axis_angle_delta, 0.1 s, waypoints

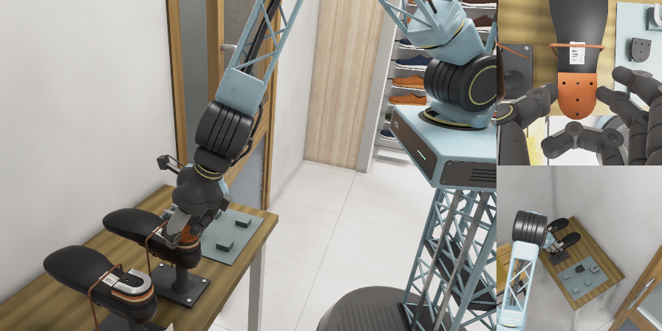R 696 305 175, 35 -19 -92, -35 -93 6, 48, tips 0 -39 176, 30 51 178, 0 32 179, -30 -25 119. Camera 514 920 648, 7 -89 -45, -100 -9 3

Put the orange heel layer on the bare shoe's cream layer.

position: 0.0 0.0 -0.8; rotation: -0.98 -0.16 0.08 0.5; gripper: 3.4; thumb: 0.0 0.9 -0.2; index: 0.0 0.0 0.0; middle: 0.0 -1.5 -0.4; ring: 0.0 0.0 0.0
